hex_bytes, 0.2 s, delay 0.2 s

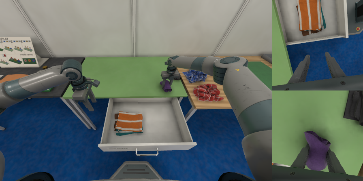R 268 652 626, 0 100 0, 100 0 10, 46. L -263 513 341, 0 100 1, 1 1 -100, 51. Base. Head 0 48. Camera 1466, 0 75 67, 100 0 0

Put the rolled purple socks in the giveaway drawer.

7F97FC7F481881D808C388008008008008008009A2800800800800800
